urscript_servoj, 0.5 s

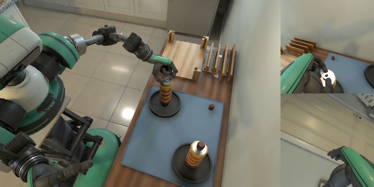R joints 51 -2 -1 139 -20 -88 100, 505 -250 460, 93 32 17, 34 -93 -11, 96, tips 15 -12 123, 21 106 124, 4 106 125, -13 107 122, -28 104 102. L joints 46 64 -19 124 50 -83 90, 539 266 197, 36 -44 -82, -77 -64 0, 7, tips 18 -31 106, 18 -61 108, 7 -44 65, -10 -42 58, -21 -41 53. Torso joints 230. Base. Camera 641 -253 855, -24 53 -82, 94 34 -6
servoj([0.8980, -0.0342, -0.0249, 2.4222, -0.3524, -1.5285, 1.7426]) # right
rq_move(0) # right
set_thumb([0.015, -0.012, 0.123]) # right
set_index([0.021, 0.106, 0.124]) # right
set_middle([0.004, 0.106, 0.125]) # right
set_ring([-0.013, 0.107, 0.122]) # right
set_little([-0.028, 0.104, 0.102]) # right
servoj([0.7992, 1.1184, -0.3357, 2.1674, 0.8664, -1.4427, 1.5692]) # left
rq_move(238) # left
set_thumb([0.018, -0.031, 0.106]) # left
set_index([0.018, -0.061, 0.108]) # left
set_middle([0.007, -0.044, 0.065]) # left
set_ring([-0.010, -0.042, 0.058]) # left
set_little([-0.021, -0.041, 0.053]) # left
set_torso([0.230])
set_base([0.000, 0.000, 0.0000])

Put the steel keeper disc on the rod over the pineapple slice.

servoj([0.8945, -0.0341, -0.0252, 2.4226, -0.3528, -1.5264, 1.7435]) # right
servoj([0.7713, 1.1418, -0.3474, 2.1756, 0.8569, -1.4049, 1.5883]) # left
rq_move(255) # left
set_thumb([0.018, -0.034, 0.105]) # left
set_index([0.019, -0.056, 0.106]) # left
set_base([0.000, 0.000, -0.0005])
